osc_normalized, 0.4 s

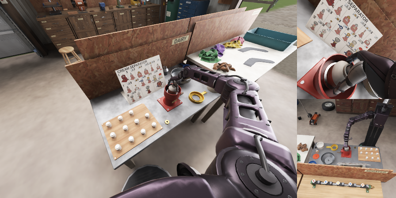R 586 -369 163, -9 -2 -100, 96 26 -9, 80, tips 13 -7 104, 20 86 105, 5 85 105, -9 34 54, -18 33 48. Base. Head -18 50. Camera 124 -27 680, 61 -20 -77, -31 -95 0

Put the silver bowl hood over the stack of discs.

[-0.002, 0.000, 0.174, 0.000, 0.000, 0.000, -1.00, 0.000, 0.000, 0.000, 0.000, 0.000, 0.000, 0.000, 0.000, 0.000, 0.000, -0.005, 0.008, 0.004, 0.000, 0.006, 0.000, 0.000, 0.000, 0.000, 0.000]
